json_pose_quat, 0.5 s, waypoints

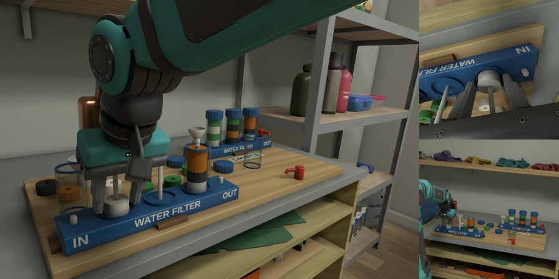R 514 17 67, 37 -4 -93, 9 100 0, 47. Camera 144 185 267, 70 -67 -25, -68 -73 5
{"arm": {"position": [0.514, 0.017, 0.067], "rotation": [0.190, 0.046, 0.981, -0.010], "gripper": 0.047}}

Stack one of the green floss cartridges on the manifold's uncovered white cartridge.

{"arm": {"position": [0.522, 0.003, 0.166], "rotation": [0.171, 0.063, 0.983, -0.012]}}
